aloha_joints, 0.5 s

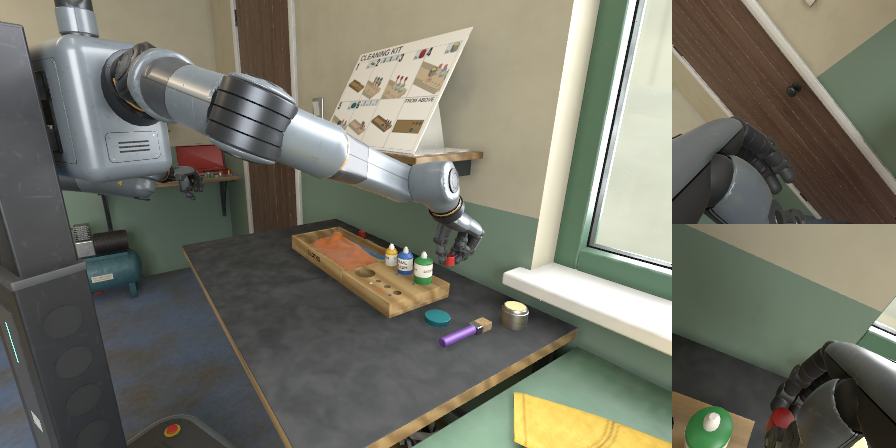R joints -31 76 9 96 67 -31 38, 442 -628 117, 13 21 -97, 84 -54 0, 14, tips 17 31 123, 25 61 125, 6 61 124, -14 43 56. L joints -20 56 -36 135 -42 -69 91, 432 262 164, 47 18 -86, -81 -30 -50, 25, tips 17 -26 123, 25 -67 124, 6 -67 124, -14 -67 121. Torso joints 727. Camera -308 -841 417, 79 54 -29, 56 -83 -1
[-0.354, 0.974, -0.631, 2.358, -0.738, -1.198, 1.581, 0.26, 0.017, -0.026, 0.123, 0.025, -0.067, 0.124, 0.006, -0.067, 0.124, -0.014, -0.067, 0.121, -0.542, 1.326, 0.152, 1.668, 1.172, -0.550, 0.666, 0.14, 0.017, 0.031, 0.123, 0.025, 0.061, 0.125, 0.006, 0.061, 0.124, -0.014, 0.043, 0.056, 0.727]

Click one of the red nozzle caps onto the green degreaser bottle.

[-0.352, 0.973, -0.632, 2.357, -0.738, -1.199, 1.580, 0.26, 0.017, -0.026, 0.124, 0.026, -0.068, 0.125, 0.006, -0.068, 0.124, -0.014, -0.068, 0.121, -0.626, 1.321, 0.242, 1.791, 1.086, -0.602, 0.779, 0.00, 0.022, 0.060, 0.112, 0.024, 0.043, 0.118, 0.006, 0.048, 0.118, -0.013, 0.042, 0.056, 0.727]
